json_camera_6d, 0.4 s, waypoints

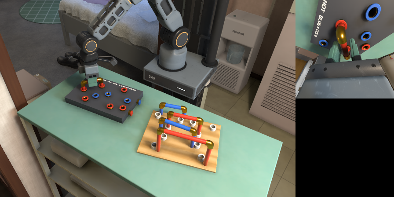R -245 -76 1117, -5 76 65, 33 63 -70, 28. Base. Camera 1623, 3 -75 -66
{"arm": {"position": [-0.245, -0.076, 1.117], "rotation": [0.942, -0.183, 0.280, 0.331, 0.627, -0.705], "gripper": 0.028}, "base": [0.000, 0.000, 0.000]}

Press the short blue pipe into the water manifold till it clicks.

{"arm": {"position": [-0.245, -0.082, 1.112], "rotation": [0.944, -0.184, 0.274, 0.328, 0.630, -0.704], "gripper": 0.030}, "base": [0.000, 0.000, 0.000]}
